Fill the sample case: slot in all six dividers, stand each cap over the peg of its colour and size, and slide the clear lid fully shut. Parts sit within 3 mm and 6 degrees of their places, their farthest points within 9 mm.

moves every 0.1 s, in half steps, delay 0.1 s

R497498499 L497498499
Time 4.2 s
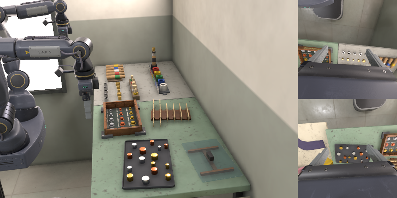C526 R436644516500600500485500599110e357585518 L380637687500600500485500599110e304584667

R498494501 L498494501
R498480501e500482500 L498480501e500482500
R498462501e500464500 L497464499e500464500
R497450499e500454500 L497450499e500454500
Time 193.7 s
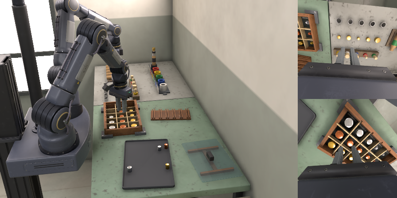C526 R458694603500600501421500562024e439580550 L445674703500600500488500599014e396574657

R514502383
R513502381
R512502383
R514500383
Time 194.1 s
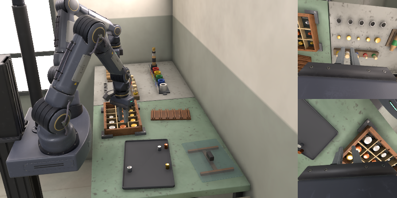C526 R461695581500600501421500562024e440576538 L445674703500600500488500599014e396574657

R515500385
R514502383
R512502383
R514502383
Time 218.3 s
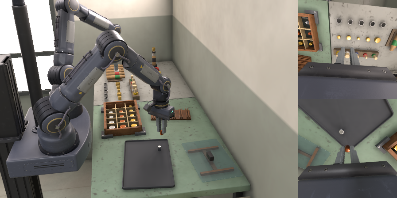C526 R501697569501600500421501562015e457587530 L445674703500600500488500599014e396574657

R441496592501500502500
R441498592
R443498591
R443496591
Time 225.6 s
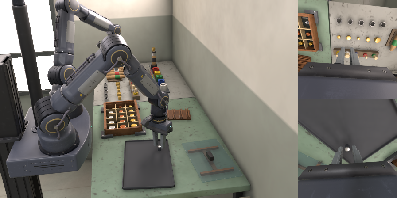C526 R501712554500600500421500562027e463591524 L445674703500600500488500599014e396574657

hold
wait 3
R499500498500500500473
hold
hold
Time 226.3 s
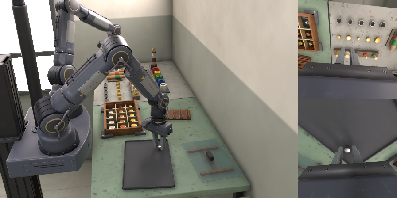C526 R501713554500600500421500562023e464592524 L445674703500600500488500599014e396574657

hold
hold
hold
R497490497
R497474497
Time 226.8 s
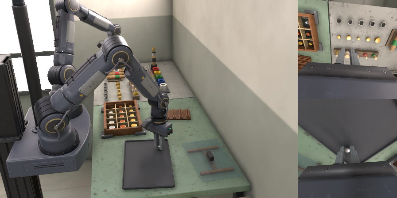C526 R500712554500600500422500562015e463592524 L445674703500600500488500599014e396574657

R496456501
R496442506
R484440524
R465448553
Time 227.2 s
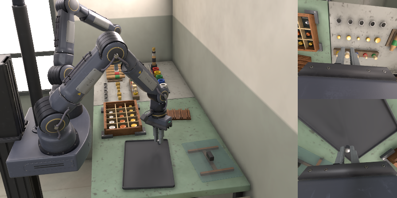C526 R499702556500600500421500562015e458586522 L445674703500600500488500599014e396574657

R446464577
R440480588
R439490591
R437496591
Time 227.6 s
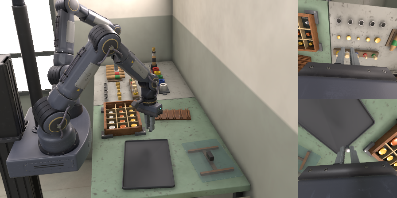C526 R488697574500600500421500562015e452583531 L445674703500600500488500599014e396574657

R436498594
R437498591
R436498594
R436498594
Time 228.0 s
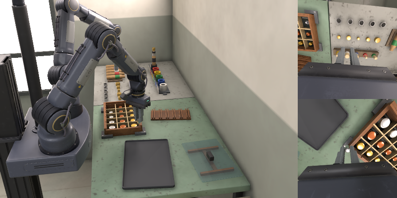C526 R477697591500600499421500562015e449583541 L445674703500600500488500599014e396574657

R436498594
R437498591
R437498591
R437498591
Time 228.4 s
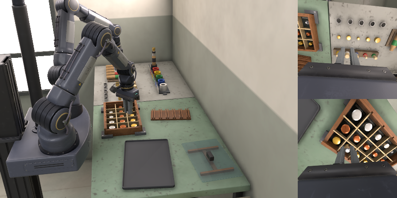C526 R464697611500600500422500562015e443585555 L445674703500600500488500599014e396574657

R438498593
R439498591
R438498593
R438500593
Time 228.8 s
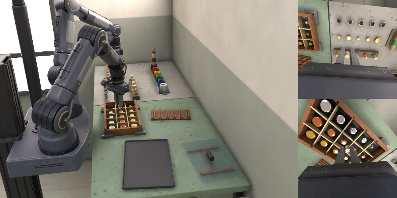C526 R449696633500600499421500562015e434593571 L445674703500600500488500599014e396574657

R443504585
R449510572
R464516551
R479520530
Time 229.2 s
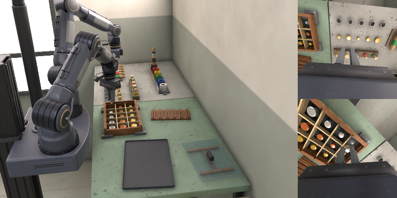C526 R440698648500600499421500562015e429599580 L445674703500600500488500599014e396574657

R490516513
hold
hold
hold
R499514498
